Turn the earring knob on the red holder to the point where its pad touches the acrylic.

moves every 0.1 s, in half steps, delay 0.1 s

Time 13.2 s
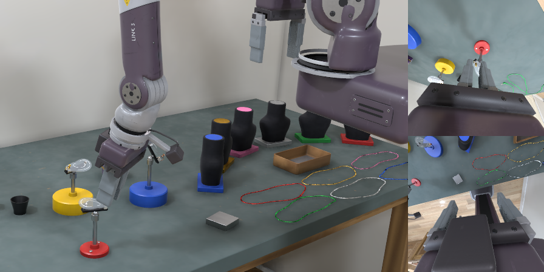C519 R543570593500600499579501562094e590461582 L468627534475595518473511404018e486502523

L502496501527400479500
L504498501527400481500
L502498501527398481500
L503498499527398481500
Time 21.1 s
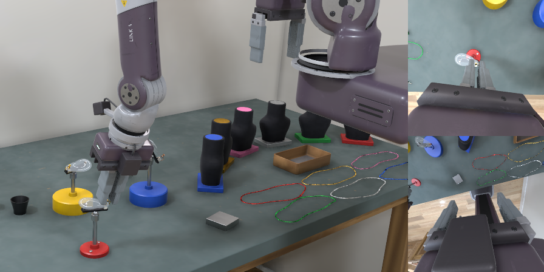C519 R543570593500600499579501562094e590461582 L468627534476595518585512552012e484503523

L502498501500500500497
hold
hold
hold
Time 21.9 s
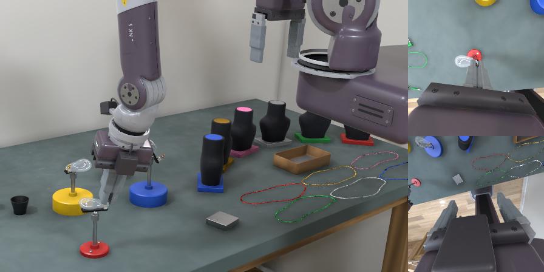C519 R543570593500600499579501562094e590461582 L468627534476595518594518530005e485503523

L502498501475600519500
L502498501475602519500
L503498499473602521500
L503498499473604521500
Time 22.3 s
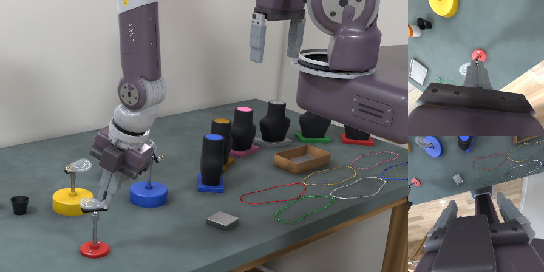C519 R543570593500600499579501562094e590461582 L468627534476595518584530454005e485503523

Re501500498 L502498501473602519500e497500501
L502498501473602519500
L502498501473602521500
L502498501473602521500
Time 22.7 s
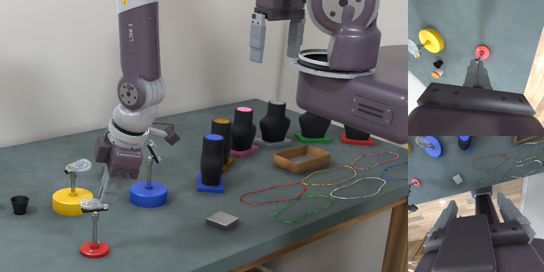C519 R543570593500600499579501562094e590461582 L468627534476595518520523405005e486503523

L503498499473602521500
L504498499473604521500
L504498499473602521500
L503498499471602518500
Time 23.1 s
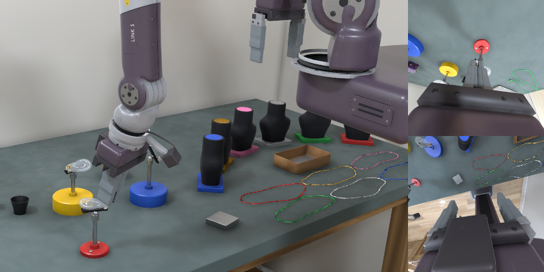C519 R543570593500600499579501562094e590461582 L468627534475595518436498424005e487503523

L503498499471602518500
L503498499473602521500
L503498499477592520500
L502498501481574515500
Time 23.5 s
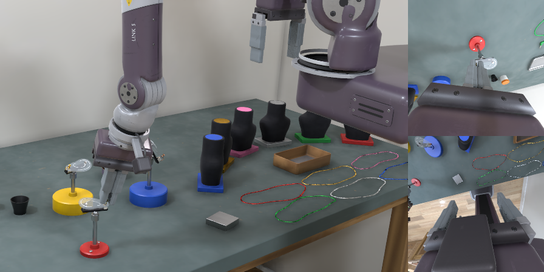C519 R543570593500600499579501562094e590461582 L468627534476595518404479483005e489503523

L502498501484554510500
L502498501489536507500
L502498501504484499500
hold
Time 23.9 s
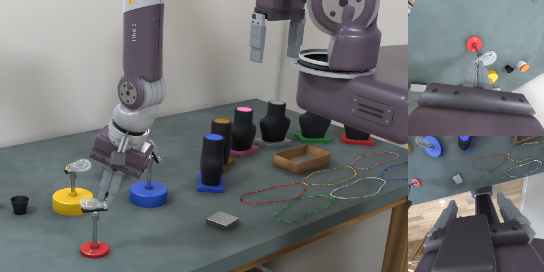C519 R543570593500600499579501562094e590461582 L468627534475595518405473517005e490503523

hold
hold
hold
L502498501489540507500
L502498501481574513515
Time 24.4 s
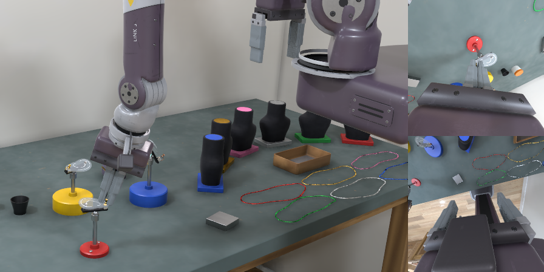C519 R543570593500600499579501562094e590461582 L468627534475595518404473511005e490503523

L502498501486552510500
L503498499496518505500
hold
L504496499500498500510
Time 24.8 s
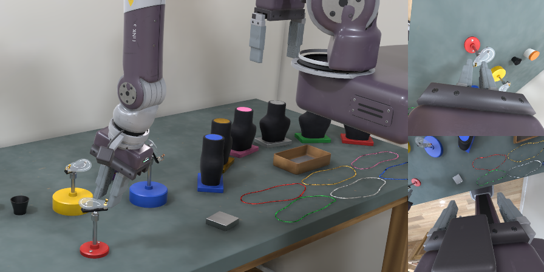C519 R543570594500600499579501562094e590461582 L468627534476595518415470543020e491503522

L507486498
L508472494500500500530
L513452492
L518436489500500500535
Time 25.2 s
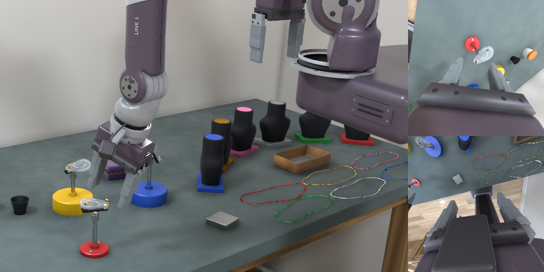C519 R543570593500600499579501562094e590461582 L469621533476595518414470542060e493497521

L523426486
L523424486
L521438488
L515456492
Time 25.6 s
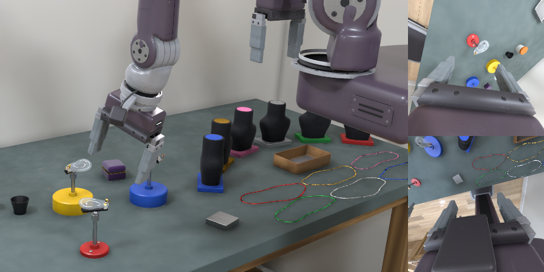C519 R543570593500600499579501562094e590461582 L473606530475595518414470542094e500483518

L508476496
hold
hold
hold
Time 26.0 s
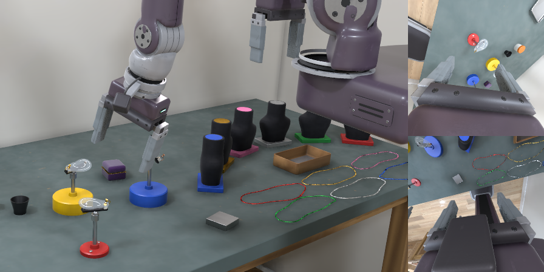C519 R543570593500600499579501562094e590461582 L474603529476595518414470542094e501480518

hold
hold
hold
hold
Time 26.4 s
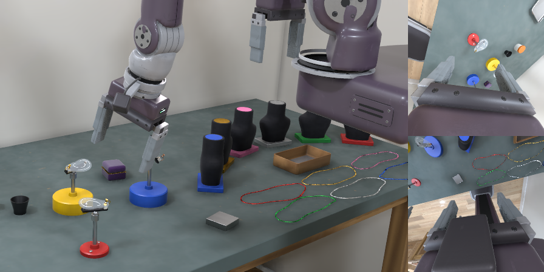C519 R543570593500600499579501562094e590461582 L474603529476595518414470542094e501480518

hold
hold
hold
hold
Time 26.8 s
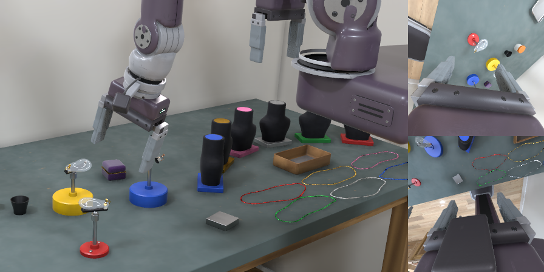C519 R543570593500600499579501562094e590461582 L474604529476595518414470542094e501480518

done
